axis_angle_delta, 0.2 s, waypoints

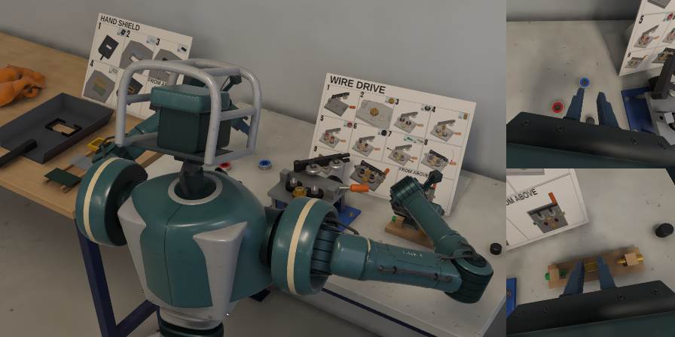R 549 -332 51, 57 -13 -81, -21 -98 1, 24. L 663 201 155, 49 -31 -81, -54 -84 0, 25. Base. Camera -995 -629 1268, 74 37 -56, 41 -91 -6

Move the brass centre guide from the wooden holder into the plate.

right position: 0.0 0.0 0.0; gripper: 0.0
base: 0.0 0.0 0.0
